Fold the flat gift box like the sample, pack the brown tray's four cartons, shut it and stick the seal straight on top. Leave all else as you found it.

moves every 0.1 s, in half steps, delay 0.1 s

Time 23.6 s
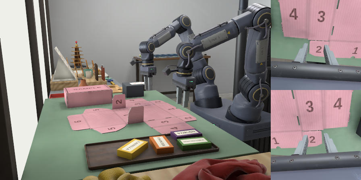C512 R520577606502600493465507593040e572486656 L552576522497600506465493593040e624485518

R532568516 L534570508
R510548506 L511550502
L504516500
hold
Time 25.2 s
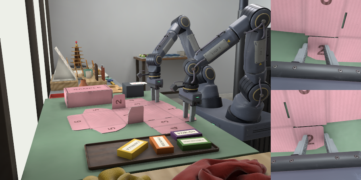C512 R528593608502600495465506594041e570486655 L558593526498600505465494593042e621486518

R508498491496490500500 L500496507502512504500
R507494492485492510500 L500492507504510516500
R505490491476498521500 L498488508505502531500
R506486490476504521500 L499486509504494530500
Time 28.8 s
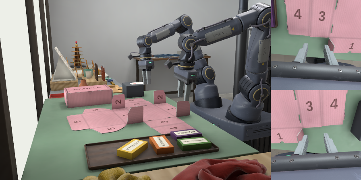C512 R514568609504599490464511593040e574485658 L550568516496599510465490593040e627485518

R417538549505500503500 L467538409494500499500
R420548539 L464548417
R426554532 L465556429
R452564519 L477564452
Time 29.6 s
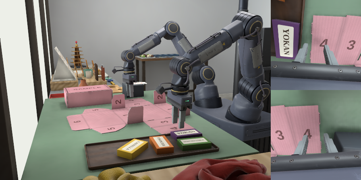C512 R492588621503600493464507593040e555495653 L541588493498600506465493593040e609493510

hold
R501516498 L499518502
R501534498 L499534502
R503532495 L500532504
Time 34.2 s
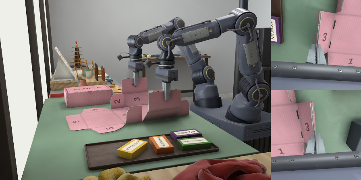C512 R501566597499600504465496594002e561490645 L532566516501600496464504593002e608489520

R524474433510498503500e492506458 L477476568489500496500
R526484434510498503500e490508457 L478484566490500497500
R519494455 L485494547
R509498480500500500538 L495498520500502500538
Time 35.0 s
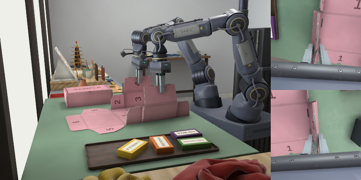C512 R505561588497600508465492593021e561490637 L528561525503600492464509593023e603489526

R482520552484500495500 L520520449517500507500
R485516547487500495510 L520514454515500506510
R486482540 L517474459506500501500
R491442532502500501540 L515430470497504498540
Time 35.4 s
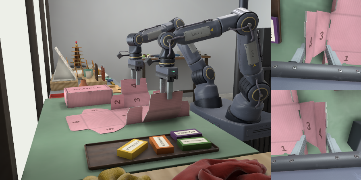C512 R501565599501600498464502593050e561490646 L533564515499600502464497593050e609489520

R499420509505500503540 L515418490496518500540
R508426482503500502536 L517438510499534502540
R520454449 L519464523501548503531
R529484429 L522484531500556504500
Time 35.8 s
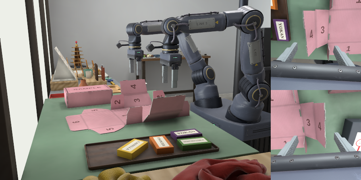C512 R501550598500600500464500593099e563489647 L535550514499600501480499598100e614487519

R533498418 L524496535500560504500
R532502419 L522500534502560504500
R532502417 L522502534502562504500
R532504417 L524502535502562504500
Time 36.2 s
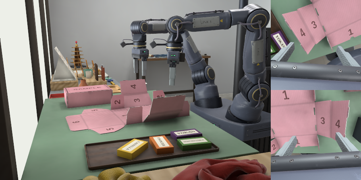C512 R507550582500600500464500593100e562489639 L540549521497600503523498597110e620486519

R532510419 L526500536502562504500
R529522429 L524500535502560504500
R522548446 L524500535502560504500
R513570469 L522502534501558505500
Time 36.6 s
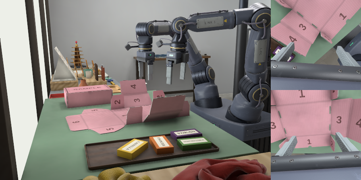C512 R513553565500600500464500593100e561491629 L544550528496600506563498577110e625485518

R507582488 L522506534501556505500
R504584498 L523516532501552503500
R502586501 L524536527501544503500
R501586503 L524560523501536503500
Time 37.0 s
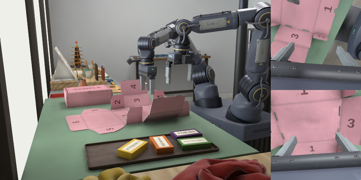C512 R515571562500600500464500593100e558494626 L549553534496600509588500547110e628484518

R501586503 L522582517502520501500
R501582503 L517590510
R501550503 L511558504
R502516501 L505520503
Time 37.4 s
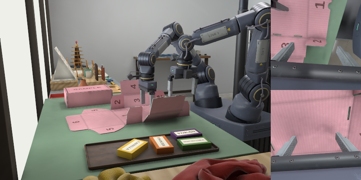C512 R514589563500600500464500593100e554497623 L553570537496599510593500535110e628485517

hold
hold
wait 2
R498510499 L499528497
R498520496 L494558494
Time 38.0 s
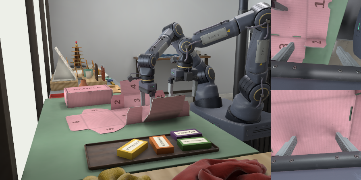C512 R515589563500600500464500593100e554498622 L553570537496599510593500536110e628485517

R496528495 L492574493
R496524495 L492568493
R498518496 L490540494
L485506494
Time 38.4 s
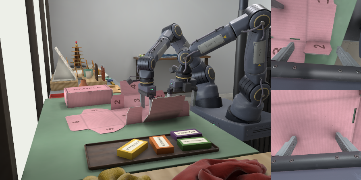C512 R514592562500600500464500593100e552499621 L551583536496599510593500536110e620487516

R498520499 L481474494
L479458493
L471450490
L461450487
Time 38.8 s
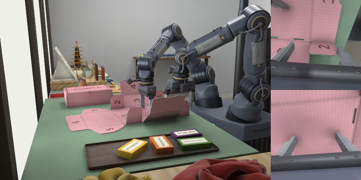C512 R514592562500600500464500593100e552500620 L548581535496599510593500536110e619487516

L453460482
L445468480
L439478479498500503500
L433488480496500507500
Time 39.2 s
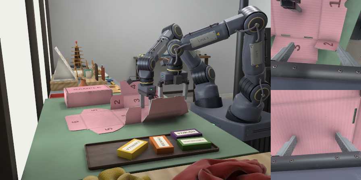C512 R513592561500600500465500594100e552500620 L540572531498599511593498536110e615489515

L430500481496500511500
L431508483495500513500
L437518485495500513500
L450524487495500513500
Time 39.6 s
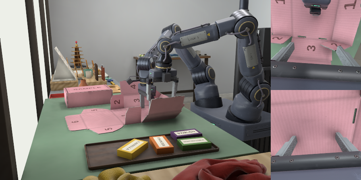C512 R513592561500600500465500594100e552500620 L527569527494599509594502535110e605492515

L460526489496500511500
L470526492497500510500
L482522495498500508500
hold
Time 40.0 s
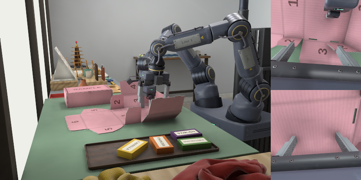C512 R513592561500600500465500594100e552500620 L518572525489599507593508535109e600495515

hold
hold
L500514500
L496514500
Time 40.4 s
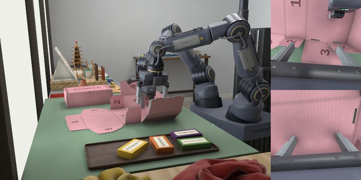C512 R513592561500600500465500594100e552500620 L517573525488599507593509535109e600495515

hold
hold
hold
L496478491500500496500
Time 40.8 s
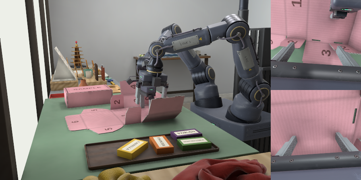C512 R513592561500600500465500594100e552500620 L516573525487599507593509535109e599496515

L485450478503500490500
L451458469503500490500
L424492468502500492500
L427542474501500494500
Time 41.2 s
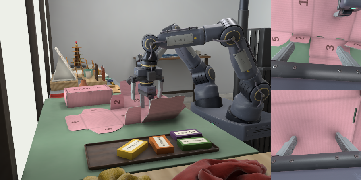C512 R513592561500600500465500594100e552500620 L509566520494599509593502535110e593499515

L453574482
L482590492
L503580499500500500500
L513546505
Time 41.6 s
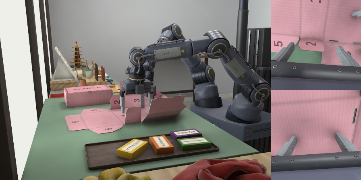C512 R513592561500600500465500594100e552500620 L501581517496599510594500535110e581511515

L517508507
L521476507
L526458510
L535450515
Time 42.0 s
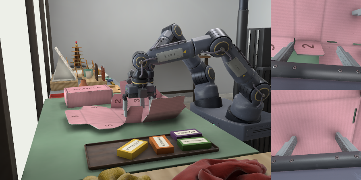C512 R513592561500600500465500594100e552499620 L504582518496599510593501536110e583509514

L543450518
L553458521501500494500
L560468523504500489500
L564476525506502481500
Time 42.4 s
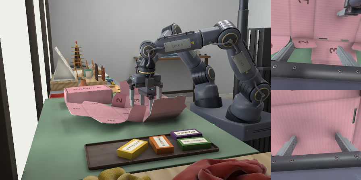C512 R514592561500600500464500593100e552500620 L512572521496599510593501536110e591502514

L567480527509502475500
L567490527510500474500
L567498524509500473500
L559506522509500473500
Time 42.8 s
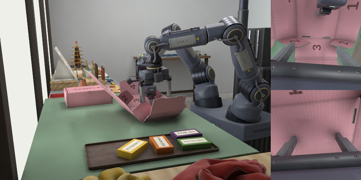C512 R514592561500600500464500593100e552500620 L524568525509598515592486535110e596498514

L549512519509500475500
L538516515506500481500
L529518510505500487500
L515520506498500503500
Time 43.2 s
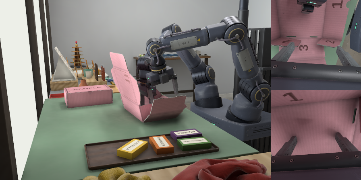C512 R514592561500600500464500593100e552500620 L533569529521596519590473534109e597497514

L502518501493500521500
L487510495490500526500
L475502491492500523500
L466500487493500521500
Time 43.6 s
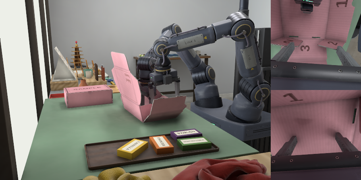C512 R514592561500600500464500593100e552500620 L532571528507599514593488535110e603494514

L466502487492500518480
L477508492495500513500
L492514498497500505460
L500518500
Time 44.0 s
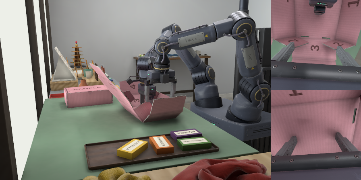C512 R514592561500600500464500593100e552500620 L526570526496599510593500536109e604493514

L502524501500500500460
L502524501500500500460
L502524501500500500460
L501522503500500500473
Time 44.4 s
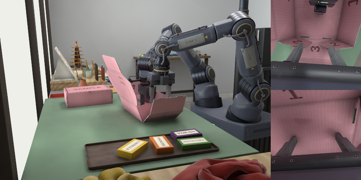C512 R514592561500600500464500593100e552500620 L526572526496599510593500536058e604493514

L500520504500500500475
L499516506
L498514508500500500490
L499516509
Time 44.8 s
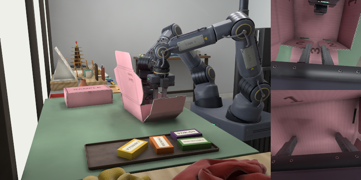C512 R514592561500600500464500593100e552500620 L526575527495599510593501536019e603494514

L499514506501500498493
L500516504
L500514504
hold
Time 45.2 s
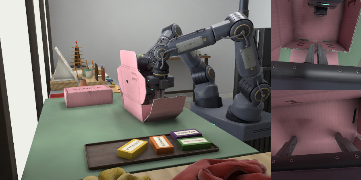C512 R514592561500600500464500593100e552500620 L526576528496599510593500536007e602494514

hold
hold
R501478505499500502460
R499436509497500505500
R500400512494500510500 L502510501
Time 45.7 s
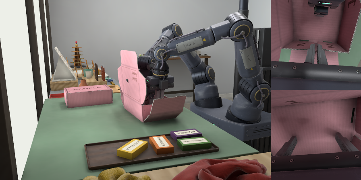C512 R513590562499600500464500593100e553499621 L525577528496599510593500536006e602494514

R501392514496500511460
R493402528495500516460
R484410544492500523473
R476426562489500528500
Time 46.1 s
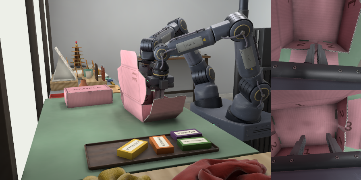C512 R512569566489599496464500593046e561491629 L525577528496599510593500536006e602494514

R472436574488500532500
R470444577488500532500
R469444579488500532490
R466452584490500529500
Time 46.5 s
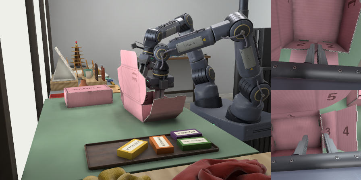C512 R506555581467593487464501593033e573484646 L526577528496599510593500536006e602494514

R462464591493502524500
R459484592494500515500
R458498593496500507500
R457510595 L502510501498500499500
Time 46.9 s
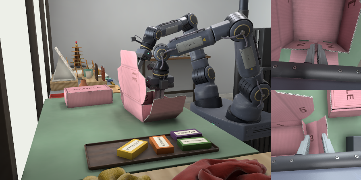C512 R498549600454587482464501593030e582483659 L525577528496599510593500536006e602494514

R461518588
R470544568
R480572546
R493594521
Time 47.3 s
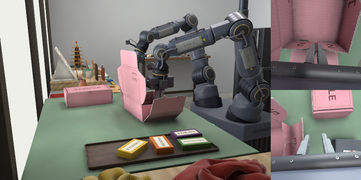C512 R490556616454587482464501593030e584484663 L525577528496599510593500536007e602494515

R500590504
R504560498
hold
hold
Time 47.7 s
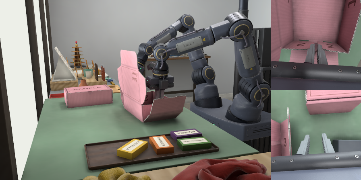C512 R489572617454587482464501593030e578485661 L525577528496599510593500536006e602494515

hold
hold
hold
R501498498
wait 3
R511494472502500501530
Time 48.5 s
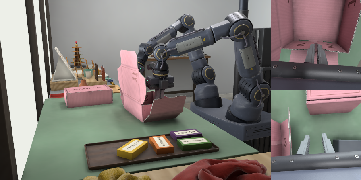C512 R489571617454587482464501593030e578485660 L525577528496599510593500536006e602494515

R521488443
R526478430500500500500
R527470433
R526470434
